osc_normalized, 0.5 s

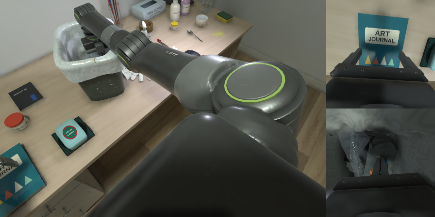R 728 -309 111, 4 -3 -100, -30 -95 2, 1. L 563 235 71, 24 0 -97, 0 -100 0, 110. Camera 106 -52 627, 38 -40 -83, -72 -69 0

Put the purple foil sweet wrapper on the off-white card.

[0.005, 0.001, 0.087, 0.000, -0.005, -0.027, 0.95, 0.000, 0.000, 0.000, 0.000, 0.000, 0.000, -1.00]
